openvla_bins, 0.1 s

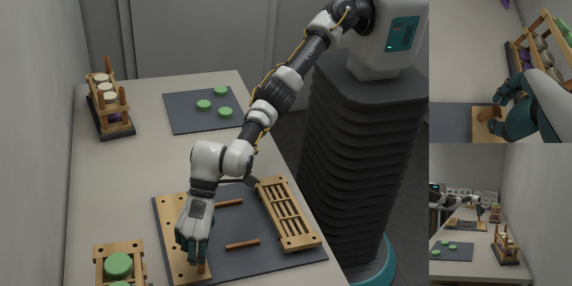R -31 252 1025, -2 82 57, -26 54 -80, 27, tips 15 23 124, 24 65 126, 6 67 125, -10 40 66, -21 39 60. Base. Camera 912, 1 -79 -61

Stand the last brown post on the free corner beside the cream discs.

127 132 131 128 128 128 50 128 129 128 128 126 128 128 127 128 128 128 128 128 128 128 128 128 128
